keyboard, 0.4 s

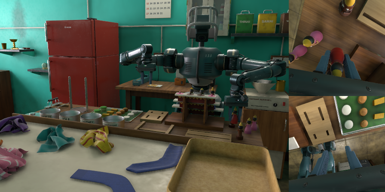R 15 264 1567, 0 100 0, -94 0 35, 42. L 481 406 1256, 1 100 0, -99 1 12, 34. Base. Camera 475, 0 22 98, 100 -1 0

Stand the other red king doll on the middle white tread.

L> a30 r84 w19 e1 x34
